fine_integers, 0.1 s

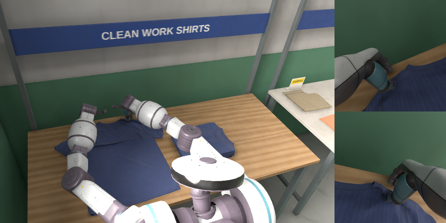R 1075 51 23, 2 -1 -100, 93 -38 3, 36, tips 21 29 153, 30 85 154, 5 86 154. L 1067 330 30, 7 1 -100, -98 -20 -7, 35, tips 21 -30 153, 30 -85 155, 6 -85 155. Base. Camera -359 403 1262, 72 -32 -62, -34 -94 8
107477,5143,2291,25860,17388,197,3624,2139,2887,15305,2961,8549,15427,547,8554,15415,106749,33006,2995,-23908,19465,-736,3463,2149,-3031,15348,2985,-8531,15471,565,-8537,15457,0,0,0

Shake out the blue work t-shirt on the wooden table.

107476,5146,2338,25858,17388,199,3531,2139,2985,15306,2960,8589,15440,551,8564,15411,106748,33003,3042,-23908,19466,-737,3413,2150,-3097,15345,3065,-8535,15436,573,-8503,15431,5,0,0
